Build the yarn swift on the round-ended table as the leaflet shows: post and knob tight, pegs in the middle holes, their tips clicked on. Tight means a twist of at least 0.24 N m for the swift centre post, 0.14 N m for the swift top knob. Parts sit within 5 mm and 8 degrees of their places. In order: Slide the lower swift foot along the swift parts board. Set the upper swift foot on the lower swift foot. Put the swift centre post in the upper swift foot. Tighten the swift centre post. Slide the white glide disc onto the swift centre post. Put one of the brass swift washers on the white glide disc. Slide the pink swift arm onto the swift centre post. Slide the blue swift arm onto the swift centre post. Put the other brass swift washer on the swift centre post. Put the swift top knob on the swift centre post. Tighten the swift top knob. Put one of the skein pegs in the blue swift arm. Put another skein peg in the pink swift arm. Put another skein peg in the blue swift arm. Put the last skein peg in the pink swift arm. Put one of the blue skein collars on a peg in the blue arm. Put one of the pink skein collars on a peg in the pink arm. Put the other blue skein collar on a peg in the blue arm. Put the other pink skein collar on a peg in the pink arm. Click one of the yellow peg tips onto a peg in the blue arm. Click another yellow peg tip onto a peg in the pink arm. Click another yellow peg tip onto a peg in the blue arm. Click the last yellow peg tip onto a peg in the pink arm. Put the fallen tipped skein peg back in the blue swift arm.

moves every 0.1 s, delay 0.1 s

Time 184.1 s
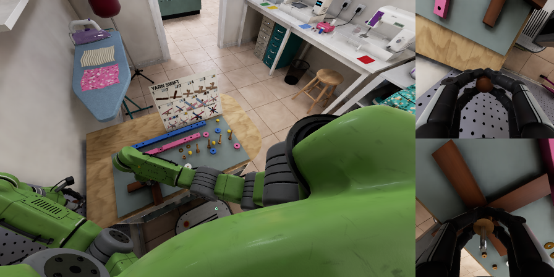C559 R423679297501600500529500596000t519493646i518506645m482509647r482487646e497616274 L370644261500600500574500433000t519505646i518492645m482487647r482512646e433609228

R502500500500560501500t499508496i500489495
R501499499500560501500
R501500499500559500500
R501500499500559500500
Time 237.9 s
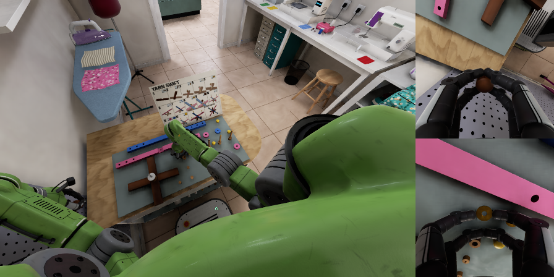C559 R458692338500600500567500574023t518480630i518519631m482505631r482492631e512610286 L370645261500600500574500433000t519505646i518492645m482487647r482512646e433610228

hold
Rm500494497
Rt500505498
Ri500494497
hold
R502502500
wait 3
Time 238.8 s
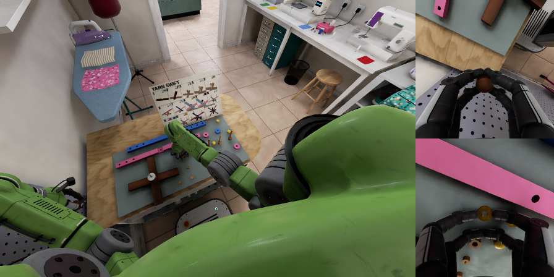C559 R458692338500600500567500574022t518482630i518519630m482504630r482492630e512610286 L369645261500600500574500433000t519505646i518492645m482487647r482512646e433610228

R503501500
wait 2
R502501499
R501493499
R500483497500501500500
R494474489500503500500
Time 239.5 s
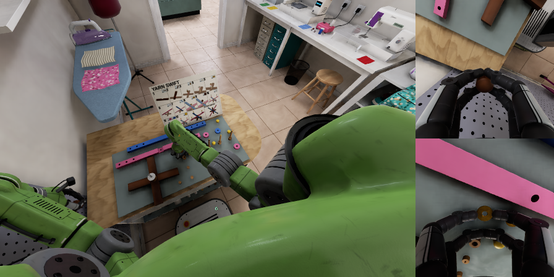C559 R458690338500600500567500574021t518482631i518519630m482504630r482492630e513609285 L370645261500600500574500433000t519505646i518492645m482487647r482512646e433610228

R485472476500504500500i500495498
R477474466500505500500i500494498
R472476461500506500500t500505498
R471478460499507500500i500493497
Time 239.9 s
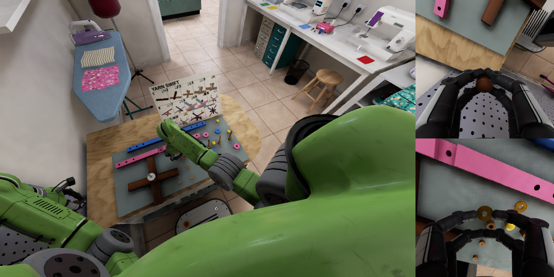C559 R451679327500600501572500569021t518482631i518520631m482504630r482492630e512606280 L369645261500600500574500433000t519505646i518492645m482487647r482512646e433610228

R471479460499507500500
R471479459499506500500
R471479459499506500500
R472481460499506500500
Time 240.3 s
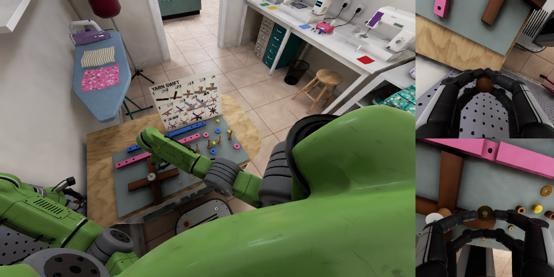C559 R439670310500600500578500562021t518482631i518520631m482504630r482492630e507604276 L369645261500600500574500433000t519505646i518492645m482487647r482512646e433610228

R473484461500506501500t500504498i500494497
R477491467500505501500i500493497
R485499477499504500500
R492503487i500494498m500495498r500505498
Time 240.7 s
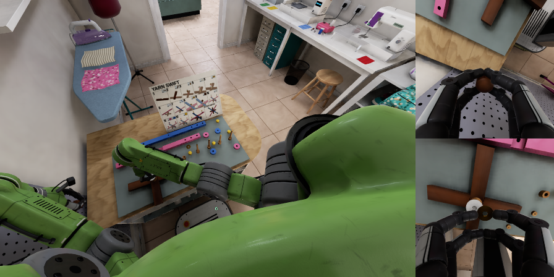C559 R428665296500600501583499556021t518482631i518520631m482504630r482492630e501603273 L370645261500600500574500433000t519505646i518492645m482487647r482512646e433610228

R497503494t500503498i500495498m500496498r500504498
R499501498500500501500t500503499
hold
hold
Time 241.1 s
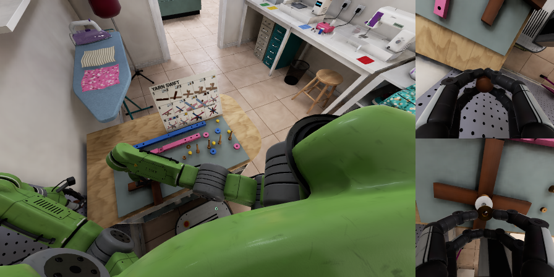C559 R426667293500600500584500555021t518482631i518520631m482504631r482492631e500603272 L370645261500600500574500433000t519505646i518492645m482487647r482512646e433610228

hold
R501500500
R500501499
R500503499
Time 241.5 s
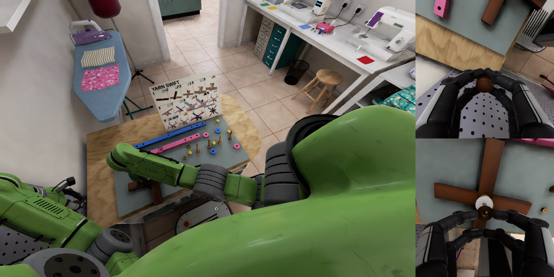C559 R426667293500600500584500555021t518482631i518520631m482504631r482492631e500603272 L370645261500600500574500433000t519505646i518492645m482487647r482512646e433610228

R500504499
R501505500
R501505500
R501506500
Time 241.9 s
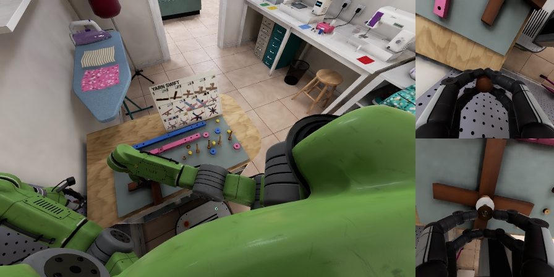C559 R426669293500600500584500555021t518482631i518520631m482504631r482492631e500604272 L370645261500600500574500433000t519505646i518492645m482487647r482512646e433610228

R501505499501500501500
R502505499
R502505499
R501505500
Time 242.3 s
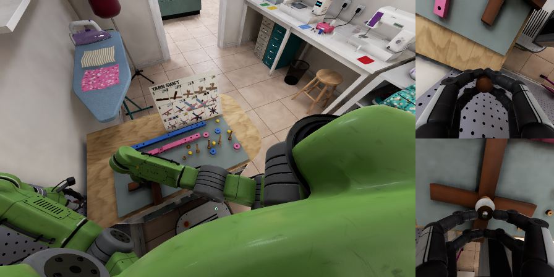C559 R426672293500600501584500555021t518482631i518520631m482504631r482492631e500606272 L370645261500600500574500433000t519505646i518492645m482487647r482512646e433610228

R501505500
R501505500
R501505499
R501505499
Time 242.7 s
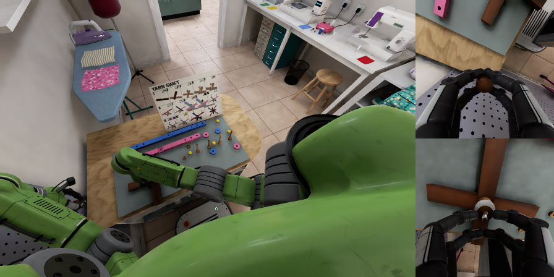C559 R426674293500600501584500555021t518482631i518520631m482504631r482492631e500607272 L370645261500600500574500433000t519505646i518492645m482487647r482512646e433610228

R501505500
R501505500
R501505500e499499501
R501504499e499499501
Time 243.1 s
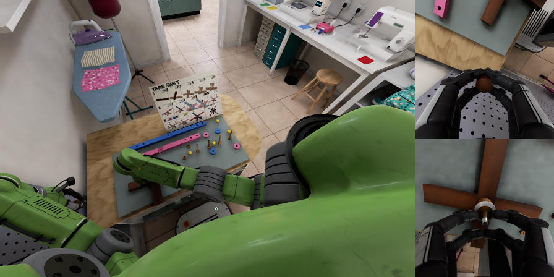C559 R426677293500600500584500555021t518482631i518520631m482504631r482492631e500607272 L370645261500600500574500433000t519505646i518492645m482487647r482512646e433610228

Re499499500
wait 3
Rt500502499i500498499m500498499r500502499
R501500500500501500500t500500501i500499500m500499500r500501500
Rt500499500i500501500m500501500r500499500
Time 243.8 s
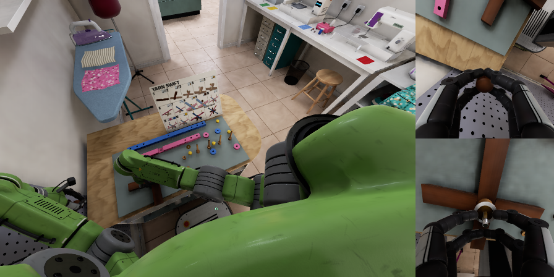C559 R426677293500600501584500555021t518482631i518520631m482504631r482491631e500607272 L370646261500600500574500433000t519505646i518492645m482487647r482512646e433610228

R502500500500500500500t500498500i500502500m500502500r500498500
Rt500497500i500503500m500502500
Rt500496500i500504500m500503500r500497500
Rt500491500i500510500m500512500r500488500
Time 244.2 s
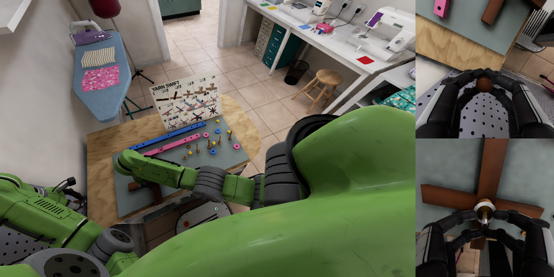C559 R426678293500600501584500554025t518480631i518521631m482506631r482489631e500607272 L370646261500600500574500433000t519505646i518492645m482487647r482512646e433610228

Rt500489501i500512500m500518500r500486500
Rt500491501i500512499
Rt500499500i500502500
Rt500505499i500496500
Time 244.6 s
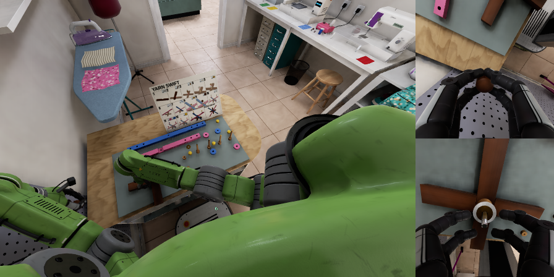C559 R426678293500600501584500554048t518469632i518534631m482522631r482476631e500607272 L370646261500600500574500433000t519505646i518492645m482487647r482512646e433610228

Rt500506499i500493500r500500499
Ri500494500
R501493500500501500500t500496500i500501500m500505500r500495500
R501481500500504500500i500502500r500495500
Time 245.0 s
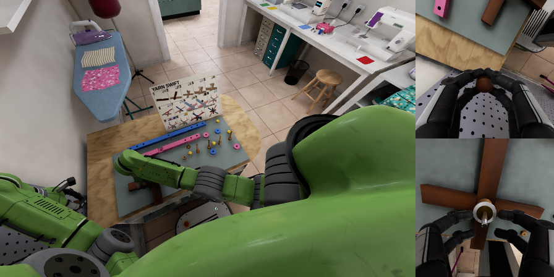C559 R426677293500600501584500554036t518475631i518527631m482524631r482476630e500607272 L370645261500600500574500433000t519505646i518492645m482487647r482512646e433610228

R501471506500512500500
R500468517500524500500t500499500
R500473529500533500500
R500485538499535500500
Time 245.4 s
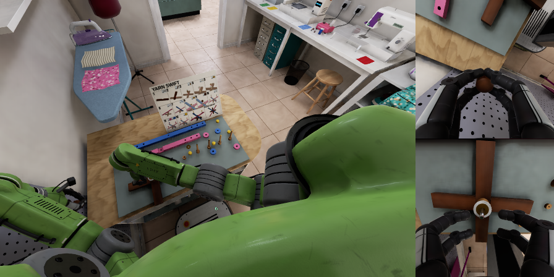C559 R425666298500600501595500532043t518470631i518529631m482529631r482471631e499603275 L370645261500600500574500433000t519505646i518492645m482487647r482512646e433610228

R500494544499535500500
R500498546500535499500
R500500546501535500500
R500502545501535500500
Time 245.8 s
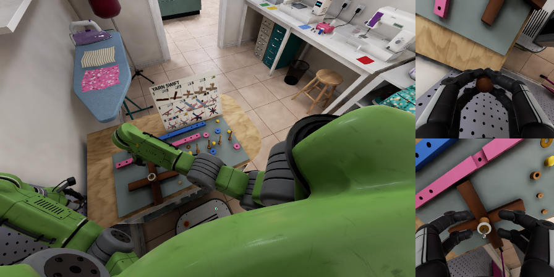C559 R425664316501600499598499481043t518470631i518529631m482529631r482471631e494602284 L370646261500600500574500433000t519505646i518492645m482487647r482512646e433610228

R500507543501535500500
R501513541501535500500
R501521536501535501500
R500529528501534501500
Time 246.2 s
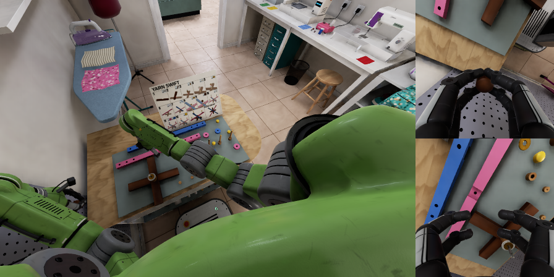C559 R425668334501600499576499435043t518470631i518530631m482529631r482471631e489602294 L370645261500600500574500433000t519505646i518492645m482487647r482512646e434610228

R500531518501530501500
R501526509501524501500
R501518502501515501500
R501510499501507501500
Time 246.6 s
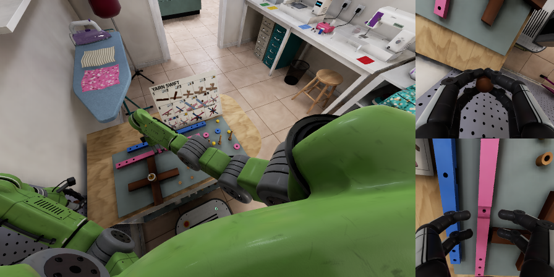C559 R425680341501600499545499411043t518470631i518530631m482529631r482471631e487605297 L370645261500600500574500433000t519505646i518492645m482487647r482512646e434610227

R501504499
hold
hold
hold
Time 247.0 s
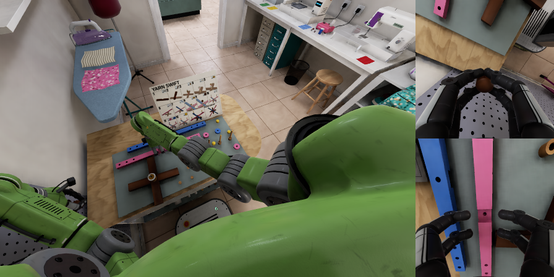C559 R425682341500600500541500409043t518470631i518530631m482529631r482471631e487606297 L370645261500600500574500433000t519505646i518492645m482487647r482512646e433610228

R501510499e499509501
R501520499
R502522499
R501515500
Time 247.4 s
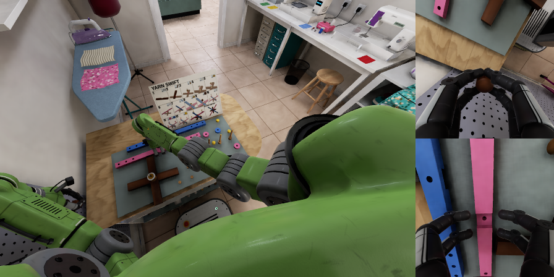C559 R424686341500600500542500409043t518470631i518530631m482529631r482471631e486607298 L370644261500600500574500433000t519505646i518492645m482487647r482512646e433609228

R502511499
R501505500
hold
hold
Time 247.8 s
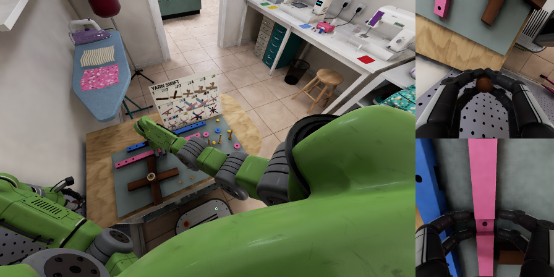C559 R425690341500600500542500409043t518470631i518530631m482529631r482471631e486608298 L370644261500600500574500433000t519505646i518492645m482487647r482512646e433609228

hold
Rt500506500i500495500m500494500r500505500
hold
Rt500505500i500495500m500494500r500505500
Ri500495500m500494500r500505500
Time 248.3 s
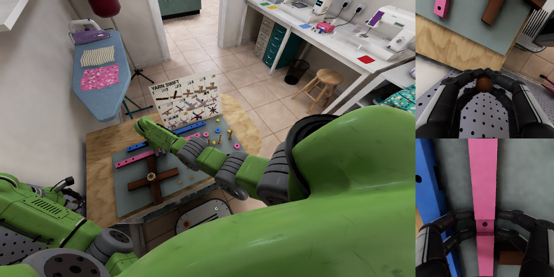C559 R425690341500600500542500409034t518476631i518526631m482524631r482475631e486608298 L370644261500600500574500433000t519505646i518492645m482487647r482512646e433609228

Rt500502500i500495500m500494500r500505500
Ri500495500m500499499r500505500
Rt500503500i500499500r500500499
Rt500504500r500500499
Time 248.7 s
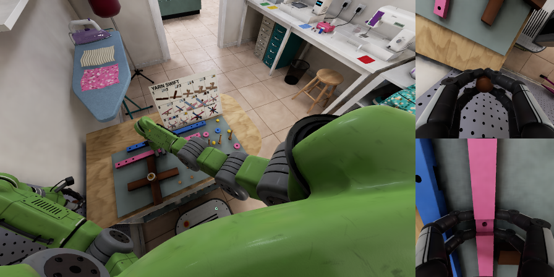C559 R425690341500600500542500409027t518479631i518522631m482522631r482478630e486608298 L370644261500600500574500433000t519505646i518492645m482487647r482512646e433609228

Rt500501499i500495498m500495498r500505498
Rt500507496i500485493m500485493r500515494
Rt500513492i500476486m500477487r500522488
Rt500515491i500475485m500476485r500524486
R501496499m500477486
R501486499500497500500i500477486
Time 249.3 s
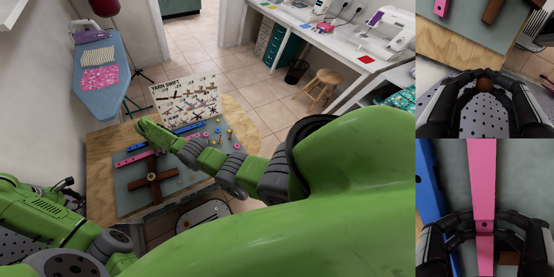C559 R425690341500600500542500409024t518480630i518520630m482520630r482480630e486608298 L370644261500600500574500433000t519505646i518492645m482487647r482512646e434609228

R501473499500494500500
R501460497500490500500m500477487
R501452493500486500500
R501450483500483500500
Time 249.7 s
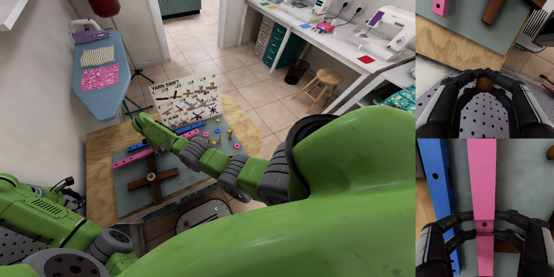C559 R425678340500600500551500414024t518480630i518520630m482520630r482480630e488606296 L370644261500600500574500433000t519505646i518492645m482487647r482512646e434609228

R500455472500483500500
R500467460500483499500
R500479451500482499500
R500492446499482499500
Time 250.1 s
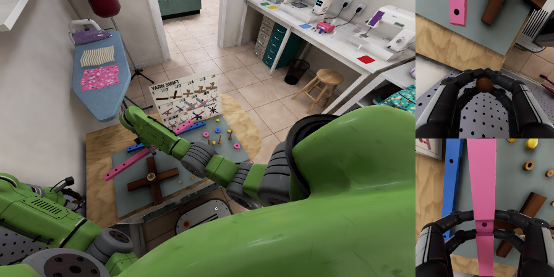C559 R424662328499600501571501429024t518480630i518520630m482520630r482480630e492604287 L370644261500600500574500433000t519505646i518492645m482487647r482512646e433609228

R500499445499483499500
R500503447499484499500
R500505452500485499500
R500506464500487500500
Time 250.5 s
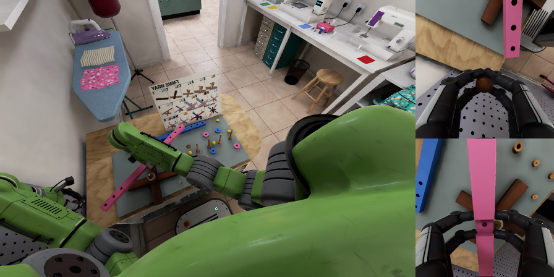C559 R424662306500600501586501448024t518480630i518520630m482520630r482480630e496607277 L370644261500600500574500433000t519505646i518492645m482487647r482512646e433609228

R500506476499491500500
R501504487499495500500
R501502494
hold
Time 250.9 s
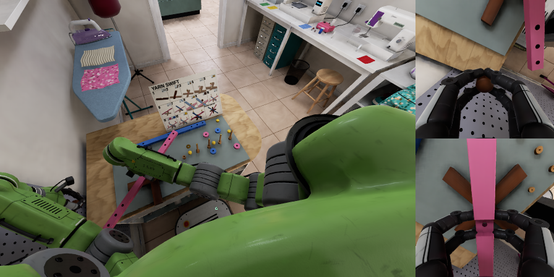C559 R424664297500600501591500459024t518480630i518520630m482520630r482480630e497609274 L370644261500600500574500433000t519505646i518492645m482487647r482512646e433609228

R501499499
hold
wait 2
R501501500500501500500
R501503500499501500500
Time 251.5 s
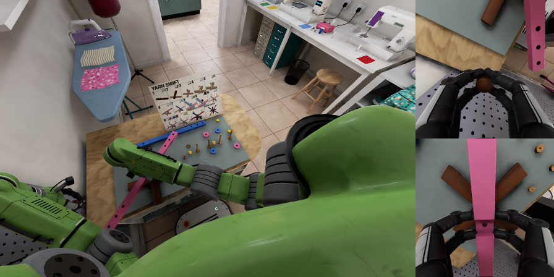C559 R424665297500600500591500458024t518480630i518520630m482520630r482480630e497609274 L370644261500600500574500433000t519505646i518492645m482487647r482512646e433609228

R502504499
R502505499
R501505499
R501504500
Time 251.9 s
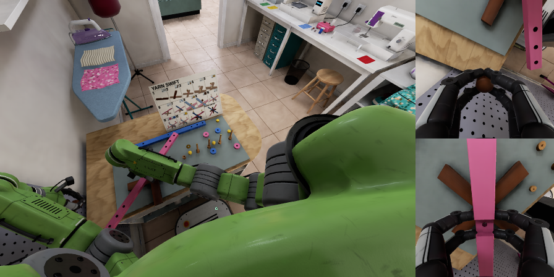C559 R424667297500600499591500458024t518480630i518520630m482520630r482480630e497610274 L370644261500600500574500433000t519505646i518492645m482487647r482512646e433609228

R501504500
R501504500
R501504499
R501504499
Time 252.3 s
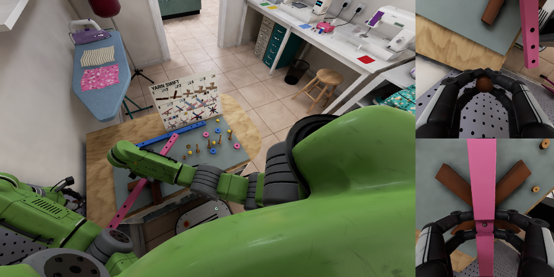C559 R424670297500600499591500458024t518480630i518520630m482520630r482480630e497611274 L370644261500600500574500433000t519505646i518492645m482487647r482512646e433609228

R501504500
R501504500
R501504500
R501504499
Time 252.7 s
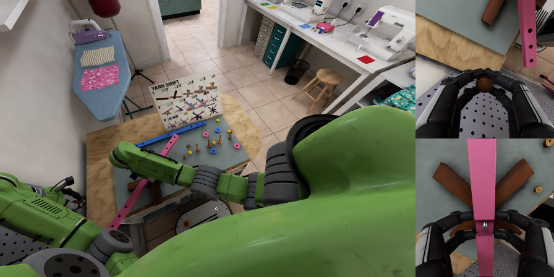C559 R424672297500600499591500458024t518480630i518520630m482520630r482480630e497612274 L370644261500600500574500433000t519505646i518492645m482487647r482512646e433609228

R501504499
R501505499
R501505500
R501504500m500477488r500524485
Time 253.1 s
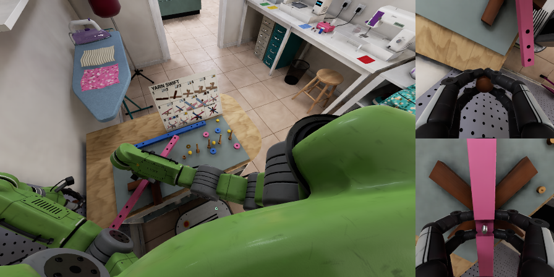C559 R424674297500600499591500458024t518480630i518520630m482520630r482480630e497613274 L370644261500600500574500433000t519505646i518492645m482487647r482512646e433609228

hold
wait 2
R502500499t500507496i500487494m500487495r500513494
R502500499500501500500t500500501i500499500m500499500r500501500
Rt500499500i500501500m500501500r500499500
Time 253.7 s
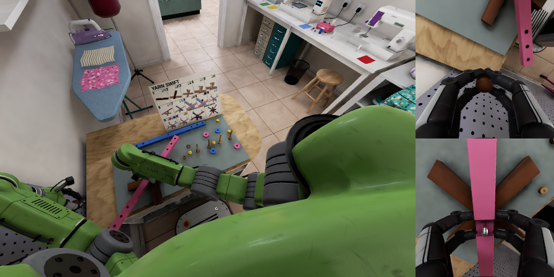C559 R424675297500600499591500458024t518479630i518520630m482520630r482480630e498613274 L370644261500600500574500433000t519505646i518492645m482487647r482512646e433609228

R501500500500500500500t500499500i500502500m500501500r500499500
Rt500498500i500502500m500502500r500499500
Rt500497500i500502500m500502500r500498500
Rt500492500i500508500m500508500r500492500
Rt500494500i500507500
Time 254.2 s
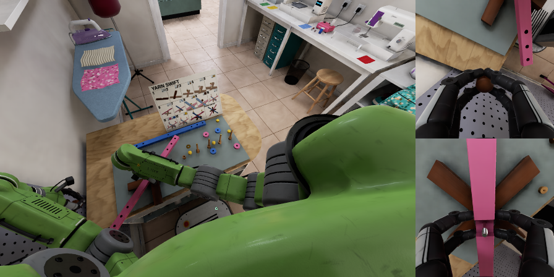C559 R424675297500600499590500457032t518476631i518523631m482523631r482477630e498613274 L370644261500600500574500433000t519505646i518492645m482487647r482512646e433609228

Ri500505500m500505500r500495500
hold
Rt500499501i500502501m500502501r500499501
Rt500491509i500510509m500510509r500490509
Rt500477515i500526516m500526516r500474516
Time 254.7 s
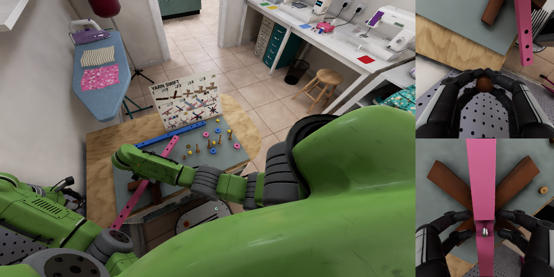C559 R424675297500600499590500457045t518469632i518531632m482531632r482470631e497613274 L370644261500600500574500433000t519505646i518492645m482487647r482512646e433609228

Rt500468514i500537514m500537514r500463514
Rt500468506i500531506m500531506r500469506
Rt500479501i500518500m500518500r500482500
hold
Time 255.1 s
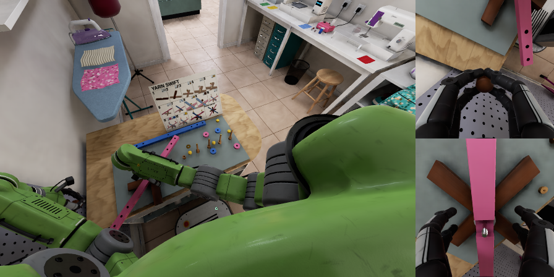C559 R424675297500600499590500457122t518432648i518570647m482570647r482430647e497613274 L370644261500600500574500433000t519505646i518492645m482487647r482512646e433609228

hold
Rt500499499
R501494499t500510500i500495500m500495500r500506501
R501482499t500513500i500489500m500489500r500512501
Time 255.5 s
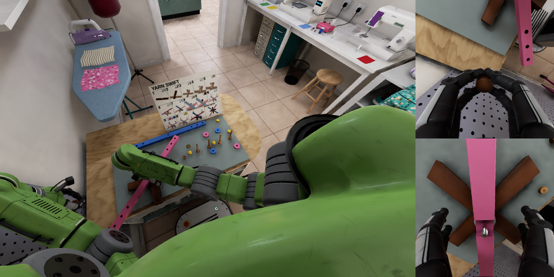C559 R424675297500600499590500457126t518427647i518574647m482574647r482426646e498613274 L370644261500600500574500433000t519505646i518492645m482487647r482512646e433609228

R501467500t500511500i500488500m500489500r500512500
R501455500t500507499i500489499m500489499r500511499
R501449499t500505500i500489500m500489500r500510500
R501445499t500504500i500488500m500489500r500512500
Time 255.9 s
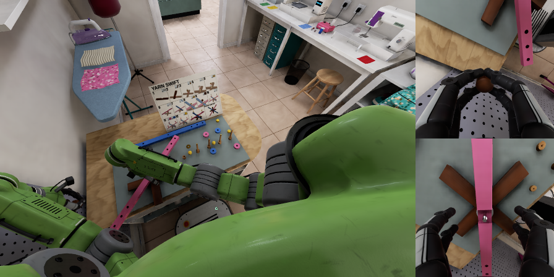C559 R424661297499600500590500457101t518441647i518558647m482559647r482442647e497606274 L370644261500600500574500433000t519505646i518492645m482487647r482512646e433609228

R501444500500501499500t500505500i500488500m500488500r500512500
R502443501500504499500t500507500i500488500m500489500r500511500
R504451510500507499500t500508500i500488500m500489500r500512500
R508467528500510500500t500508500i500488500m500488500r500512500
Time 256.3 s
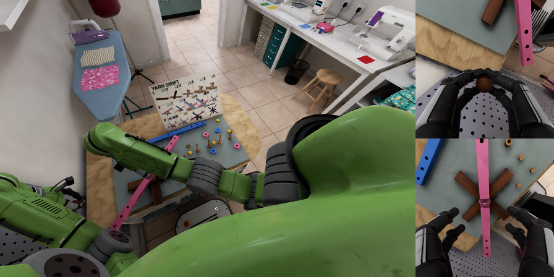C559 R424638297499600500589500454079t518449647i518544647m482545647r482456647e495594276 L370644261500600500574500433000t519505646i518492645m482487647r482512646e433609228

R513484543500512500500t500508500i500488500m500488500r500512500
R515493551500512499500t500509500i500495500m500489500r500505500
R516498554500512499500t500509500i500495500m500495500r500505500
R516499554500512500500t500512500m500497500
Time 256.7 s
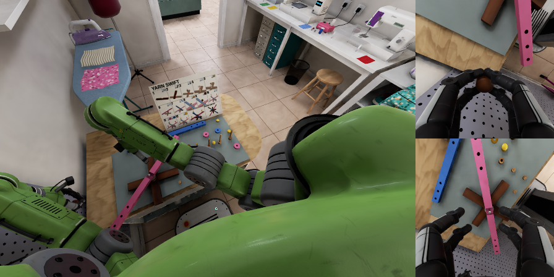C559 R428631315500600499580500440057t518460647i518533647m482532647r482467647e495590284 L370644261500600500574500433000t519505646i518492645m482487647r482512646e433609228

R516500553501512500500t500503499i500494499m500494499r500506499
R516499552501512500500t500510497i500481495m500482495r500519495
R516498552501512500500t500504500i500499500m500500499r500501500
R516499553501512500500t500508499i500494499m500495499r500506499
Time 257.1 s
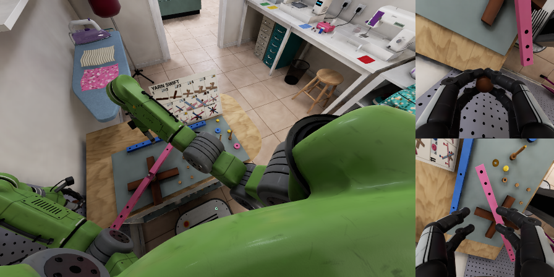C559 R435631338500600499568499427035t518470645i518521644m482521644r482479644e494589295 L370644261500600500574500433000t519505646i518492645m482487647r482512646e433609228

R515499553501512501500t500499501i500509502m500509502r500491502
R515499553501512501500t500498501
R515504550501512500500e499487529 Le499501501
R513514543502512500500e500494525
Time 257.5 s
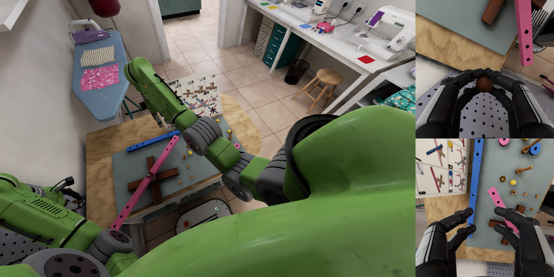C559 R441632360500600499554499416041t518471646i518528646m482528646r482472646e493585308 L370644261500600500574500433000t519505646i518492645m482487647r482512646e433609228

R510527531502511501500e501507517
R505542515501508501500
R502551503501505501500
R500556498
